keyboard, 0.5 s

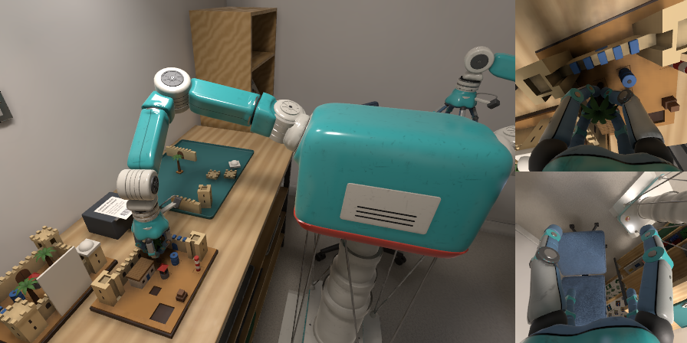R 652 371 862, 0 100 0, -96 0 27, 126, tips 0 -73 123, 72 0 123, 0 72 123, -72 0 123. L -257 569 496, -1 100 2, 99 0 15, 8, tips 0 8 124, 11 0 124, 0 -13 124, -11 0 124. Base. Camera 632, 1 54 84, 100 -1 0

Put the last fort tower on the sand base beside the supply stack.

L> z17 thumb 0 9 -1 index 6 0 -1 middle 0 -4 0 ring -6 0 -1
